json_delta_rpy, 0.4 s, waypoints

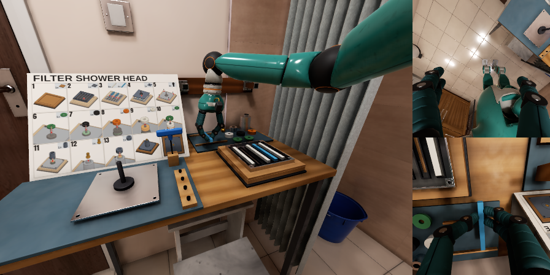R 469 -472 58, 2 7 -100, 54 84 7, 6, tips 0 -12 145, 12 11 147, -12 11 147. L 342 184 389, 0 0 -100, 0 -100 0, 126, tips 0 75 145, 12 -74 147, -12 -74 147. Base. Head -52 22. Camera 165 -73 252, 58 -73 -37, -78 -62 0

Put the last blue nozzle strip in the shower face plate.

{"right": {"position": {"x": -119.1, "y": 4.7, "z": 20.2}, "rotation": {"roll": 1.4, "pitch": 2.8, "yaw": 0.1}, "grip": 0.00, "thumb": {"thumb_x": 0.0, "thumb_y": 6.3, "thumb_z": -3.0}, "index": {"index_x": 0.0, "index_y": -5.7, "index_z": -1.9}, "middle": {"middle_x": 0.0, "middle_y": -5.7, "middle_z": -2.0}}, "left": {"position": {"x": -0.3, "y": -0.1, "z": -0.1}}, "base": {"forward": 0.1, "left": 0.0, "turn_left": 0.0}}
